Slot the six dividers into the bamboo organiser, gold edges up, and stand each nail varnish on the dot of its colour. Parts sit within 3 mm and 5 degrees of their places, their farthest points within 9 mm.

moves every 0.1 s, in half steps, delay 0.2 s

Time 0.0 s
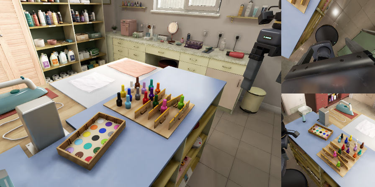C530 R577543338500600500595500530110e562490255

hold
B501497504
B504489513
B507478525
B511467537
B515458548
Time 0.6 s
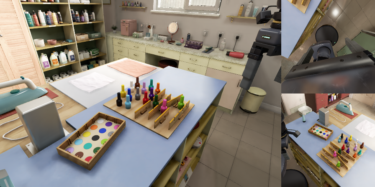C530 R577543340500600500594499533110e564490256

B519450557
B521445563
B522442567
B523440571
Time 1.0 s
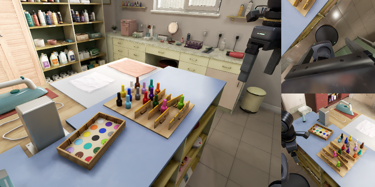C530 R581543353500600500588500547110e579490267

B523441570
B522443568
B520447562
B517452556
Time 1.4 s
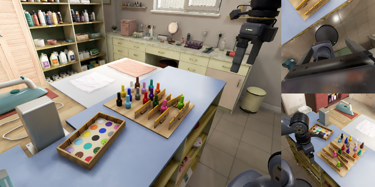C530 R581543372500600500576500565110e598490286

B514460546
B511470535
B507480523
B503491511
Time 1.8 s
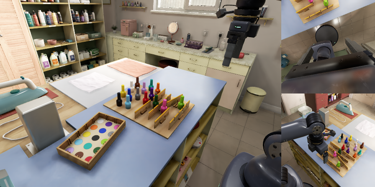C530 R579543386500600500565500576110e610490305

hold
hold
hold
R501500502
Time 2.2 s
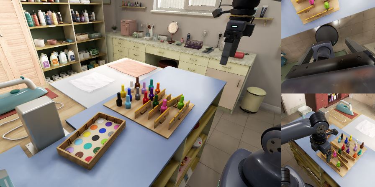C530 R578543388500600500563500578110e612490310

hold
hold
R494510502500506500460
R486522503500514500460
R477536506500524500460
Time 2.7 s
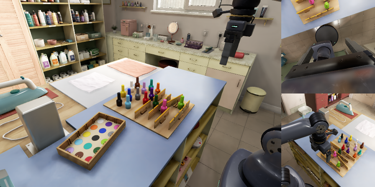C530 R578543388500600500563500578110e612490310

R471546508500532500460
R471548508500534500460
R473544507500536500460
R475542507500538500460
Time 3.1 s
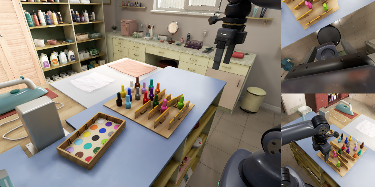C530 R573550389500600500575499566079e612490313

R475540507500538500460
R474538505500538500463
R477536506501536502500
R477538506501538502500
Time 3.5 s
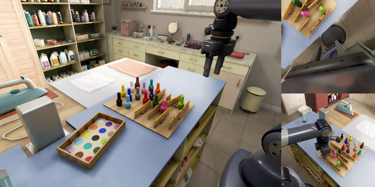C530 R567560390501600500591499542043e610489318

R477536506500538500500
R477536506500536500500
R479536505500536500500
R479536505501538502500
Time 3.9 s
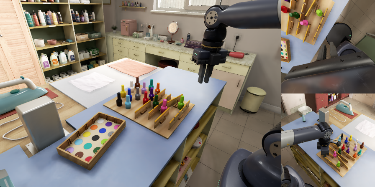C530 R562568391501600500599499515015e607489322

R477536506501538502500
R477536506500538500500
R477538506500538500500
R479540505500538500500
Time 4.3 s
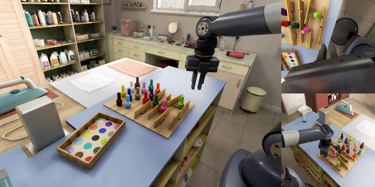C530 R557576392500600500599500486015e604489327

R480540505500536500500
R479540505501536502500
R477544506501536502500
R476560504500526500500
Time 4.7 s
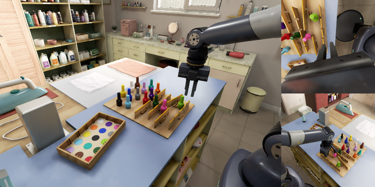C530 R552585393501600500591499459015e599490333

R476574504500514500500
R482564504501506502500
R492544503
R498522501
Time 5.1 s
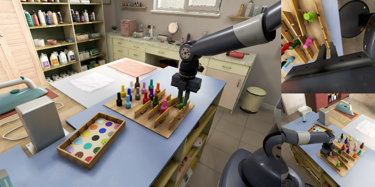C530 R546598394501600500581499441015e592492341

R500506500500500500500
hold
hold
hold
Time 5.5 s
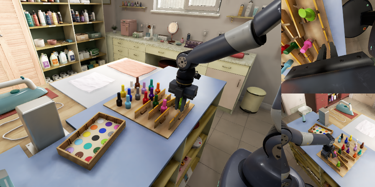C530 R545605395500600500580500440015e589493345

hold
R503498501
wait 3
R511504513
R519512525
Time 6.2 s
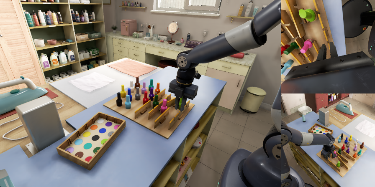C530 R545604395500600500580500441015e589493345

R519524525
R513532519
R508534510
R503528503
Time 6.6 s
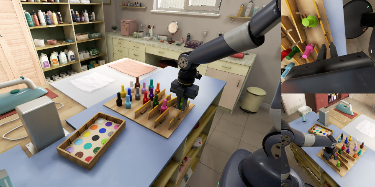C530 R548607399500600500580500440015e588494348

R502516499
hold
hold
R502498499500500500485
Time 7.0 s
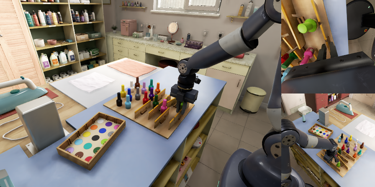C530 R549613400500600500580500441015e586495352

hold
R500500500
hold
hold
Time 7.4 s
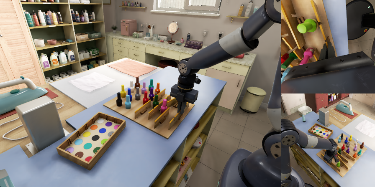C530 R549613400500600500580500441003e586495351

hold
R500484500
R498466494
R487450475
R475444453
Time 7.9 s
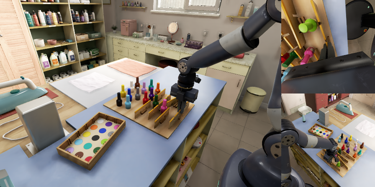C530 R549611400500600500580499440003e586495351

R461454431500498500500
R452472415500496500500
R448488410500494500500
R450496410
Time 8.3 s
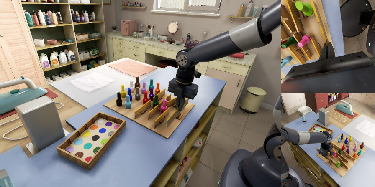C530 R542601388500600501581500441003e590492341

R447498408498496501500
R443498410498494501500
R435500417500494500500
R428500426500494500500
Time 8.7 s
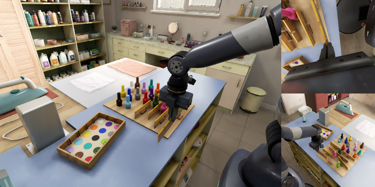C530 R530599368501600501583500444003e590491334

R417500438500494500500
R407500452500494500500
R399500471500492500500
R397500489500492500500
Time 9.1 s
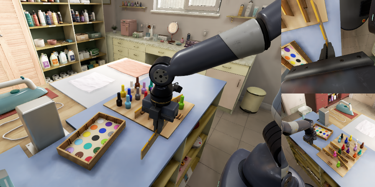C530 R513599353501600502586500448003e582492332

R396500506500494500500
R397500521501494502500
R399500533501494502500
R403498538
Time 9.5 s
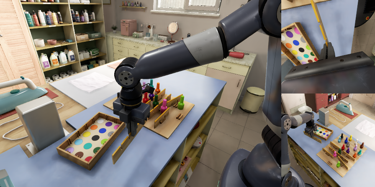C530 R490599351502600502588499453003e565499334

R404498542501496502500
R404500542503494501500
R406502541
R414502538501496502500
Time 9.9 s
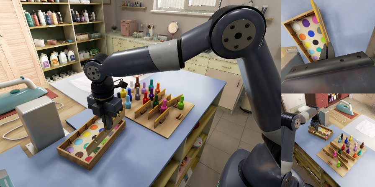C530 R468600359502600502590499456003e548511339

R436502529
R462504518
R484500508
hold
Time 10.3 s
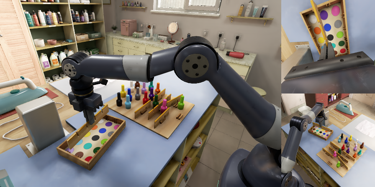C530 R452601366502600503591499458003e533528344

hold
hold
R501504502500500500504
R499510503502500499500
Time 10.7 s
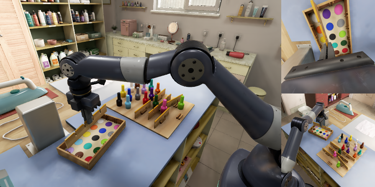C530 R450601367501600503591500458003e531531344

R499514503
R502514499
R504512501
R502508499
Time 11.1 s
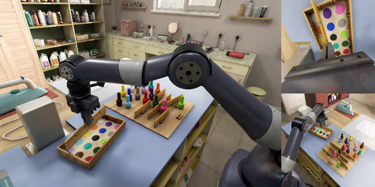C530 R450604367502600504591500458003e530532344

R501506497
R501504497498500501500
R501506497495500504500
R502508499495500504500
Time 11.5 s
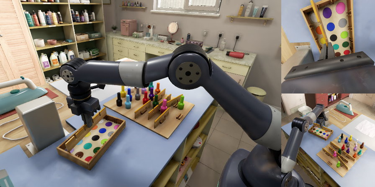C530 R450606367502600504591500458003e530533345

R504512501
R503520501
R503532501
R503540501
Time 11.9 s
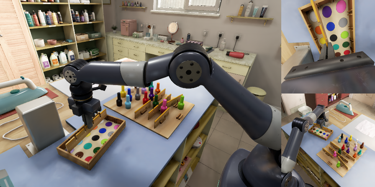C530 R450608367500600501591501458003e530532345

R502540499
R502532499
R502522499
hold
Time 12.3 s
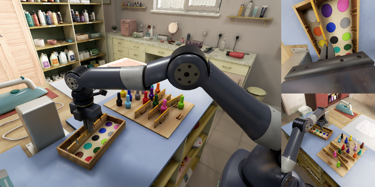C530 R450614367500600501591501458003e530534346

hold
R502508499
R502502499499500498512
R502500499
hold
R503494501
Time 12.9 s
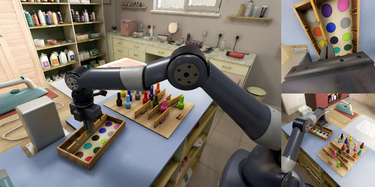C530 R450614367500600501591500458006e529534346

hold
hold
hold
hold
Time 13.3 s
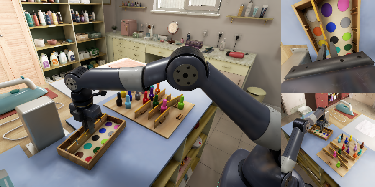C530 R450614367501600501591500458015e529535346

hold
R504498501
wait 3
R504482501
R507460502
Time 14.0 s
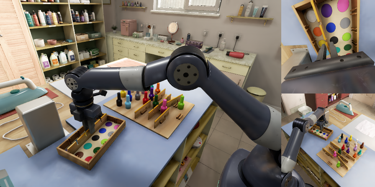C530 R450614367500600501591500458015e530534346

R517432505
R530416509
R558418514500502500500
R582436518500504500500
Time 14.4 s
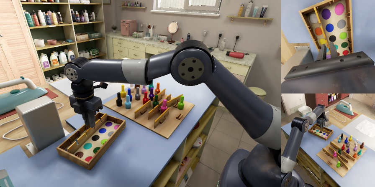C530 R452603368500600501591500458015e532531345

R597460524500506500500
R605480527500508500500
R608494530500508500500
R605498535498508501500
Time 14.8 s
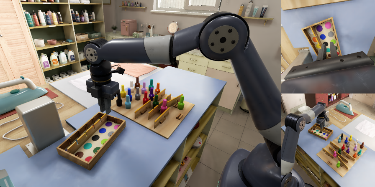C530 R470591373500600501589500455015e546514345

R602498545497508499500
R599498553499508498500
R593500561499508498500
R587500567500508500500
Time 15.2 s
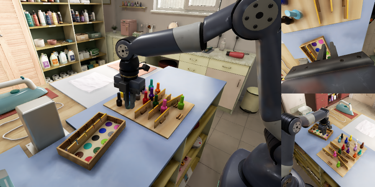C530 R492591381500600500586500450015e562503346

R581500574500508500500
R576500579502508499500
R572508581501508497500
R570520580500506500500
